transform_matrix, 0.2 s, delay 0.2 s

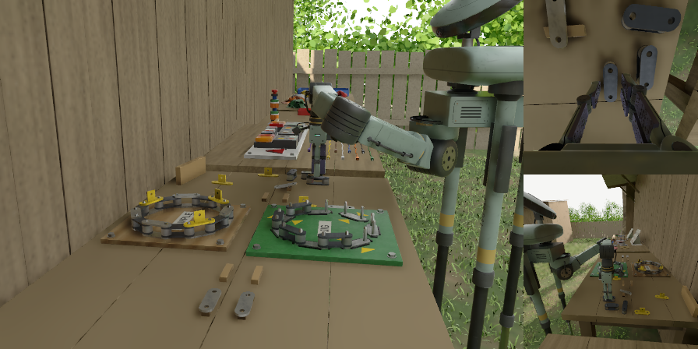R 528 -171 49, 0 0 -100, -21 -98 0, 34. Base. Camera 705 1310 412, 0 -97 -25, -100 0 0
matrix: 0.978 -0.210 0.001 0.528 -0.210 -0.978 -0.001 -0.171 0.001 0.001 -1.000 0.049; gripper: 0.034
base: 0.000 0.000 0.000

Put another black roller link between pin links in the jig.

matrix: 0.980 -0.199 0.000 0.527 -0.199 -0.980 -0.001 -0.171 0.001 0.000 -1.000 0.023
